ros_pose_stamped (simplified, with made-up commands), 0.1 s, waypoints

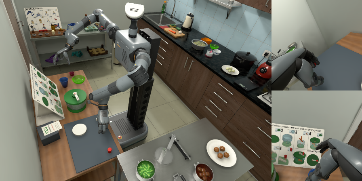R 529 -279 1053, 16 46 -88, 95 -32 0, 90, tips 17 -7 124, 28 100 125, 6 100 125, -13 40 66. L 458 366 918, 17 5 -98, -18 -98 -8, 38, tips 17 -20 124, 26 -74 125, 6 -74 125, -13 -40 67. Base. Camera 697 1022 1892, -45 -60 -66, -86 50 12
right_pose: {position: {x: 0.5292, y: -0.2792, z: 1.0529}, orientation: {x: -0.786, y: -0.565, z: -0.204, w: 0.144}}
right_gripper: {position: 0.0898}
right_thumb: {thumb_x: 0.0170, thumb_y: -0.0065, thumb_z: 0.1236}
right_index: {index_x: 0.0284, index_y: 0.0996, index_z: 0.1248}
right_middle: {middle_x: 0.0056, middle_y: 0.0999, middle_z: 0.1245}
right_ring: {ring_x: -0.0131, ring_y: 0.0403, ring_z: 0.0663}
left_pose: {position: {x: 0.4582, y: 0.3662, z: 0.9184}, orientation: {x: -0.992, y: 0.092, z: -0.084, w: 0.034}}
left_gripper: {position: 0.0381}
left_thumb: {thumb_x: 0.0171, thumb_y: -0.0195, thumb_z: 0.1238}
left_index: {index_x: 0.0260, index_y: -0.0741, index_z: 0.1249}
left_middle: {middle_x: 0.0056, middle_y: -0.0740, middle_z: 0.1246}
left_ring: {ring_x: -0.0131, ring_y: -0.0404, ring_z: 0.0669}
base: {forward: 0.0000, left: 0.0000, turn_left: 0.000}

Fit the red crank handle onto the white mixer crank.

right_pose: {position: {x: 0.5290, y: -0.2792, z: 1.0527}, orientation: {x: -0.786, y: -0.565, z: -0.204, w: 0.144}}
right_gripper: {position: 0.0895}
right_thumb: {thumb_x: 0.0163, thumb_y: -0.0070, thumb_z: 0.1234}
right_index: {index_x: 0.0283, index_y: 0.0996, index_z: 0.1249}
right_middle: {middle_x: 0.0056, middle_y: 0.1001, middle_z: 0.1245}
right_ring: {ring_x: -0.0133, ring_y: 0.0403, ring_z: 0.0657}
left_pose: {position: {x: 0.4500, y: 0.4168, z: 0.9023}, orientation: {x: -0.996, y: -0.021, z: -0.084, w: 0.039}}
left_gripper: {position: 0.0391}
left_thumb: {thumb_x: 0.0172, thumb_y: -0.0196, thumb_z: 0.1239}
left_index: {index_x: 0.0264, index_y: -0.0749, index_z: 0.1249}
left_ring: {ring_x: -0.0132, ring_y: -0.0404, ring_z: 0.0661}
